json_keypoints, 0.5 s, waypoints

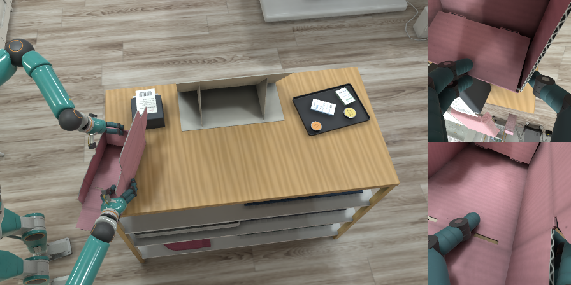R 533 0 844, 30 82 -49, 95 -18 27, 58, tips 0 -32 144, 12 47 146, -12 38 147. L 538 210 894, 40 23 -89, -88 38 -30, 64, tips 0 41 145, 12 -39 146, -12 -41 147. Base. Camera 697 -610 2203, 14 45 -88, 96 -27 1
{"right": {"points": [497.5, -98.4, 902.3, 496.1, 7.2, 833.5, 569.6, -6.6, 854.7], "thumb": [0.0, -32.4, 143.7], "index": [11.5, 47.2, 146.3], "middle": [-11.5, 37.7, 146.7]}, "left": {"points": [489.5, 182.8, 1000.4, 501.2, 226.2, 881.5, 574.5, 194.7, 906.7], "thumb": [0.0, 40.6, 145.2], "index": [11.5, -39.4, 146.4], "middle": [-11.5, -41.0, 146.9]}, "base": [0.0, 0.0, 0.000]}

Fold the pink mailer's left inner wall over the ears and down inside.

{"right": {"points": [496.4, -98.6, 891.2, 495.3, 5.7, 819.9, 569.6, -8.0, 842.4], "thumb": [0.0, -38.7, 145.2], "index": [11.5, 41.1, 146.4], "middle": [-11.5, 37.8, 146.7]}, "left": {"points": [482.4, 151.8, 978.1, 503.8, 222.2, 875.4, 571.5, 186.9, 895.7], "thumb": [0.0, 38.6, 145.8], "index": [11.5, -40.6, 146.5], "middle": [-11.5, -36.2, 147.5]}}
